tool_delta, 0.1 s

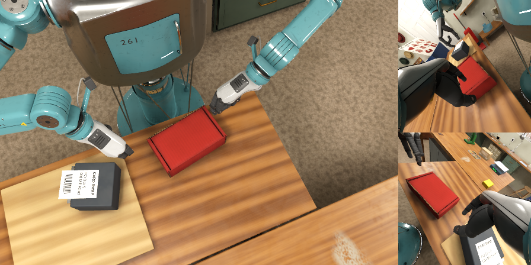R -204 776 275, 3 96 28, 73 17 -66, 22, tips 15 21 125, 15 72 125, 6 44 74. L 65 810 394, -12 99 -8, 83 14 53, 28, tips 15 -17 124, 15 -77 125, 6 -43 74. Base. Camera 930, -1 93 37, 100 1 0

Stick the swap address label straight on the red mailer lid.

R487495493500506518501t500499500i500500500m500500500 L500500500500500500501t500500500i500500500m500500500 B500500500
